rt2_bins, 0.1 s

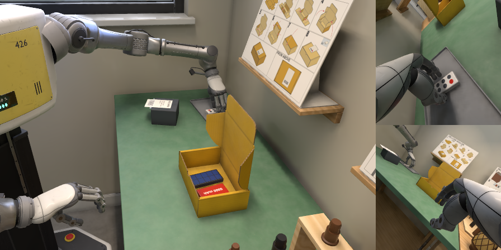R 384 -62 901, 25 47 -85, 39 75 53, 45, tips 14 20 134, 25 81 136, 6 81 135, -12 81 131. L 390 765 830, 11 5 -99, -74 67 -5, 48, tips 13 -19 134, 25 -83 136, 6 -84 135, -11 -85 132. Base. Camera 853 -452 1495, -38 77 -51, 89 46 3

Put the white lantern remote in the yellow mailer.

0 128 128 128 128 128 128 145 128 128 128 128 128 128 128 128 128 128 128 128 128 128 127 128 128 128 135 128 128 128 128 128 128 128 128 128 128 128 128 128 128 128
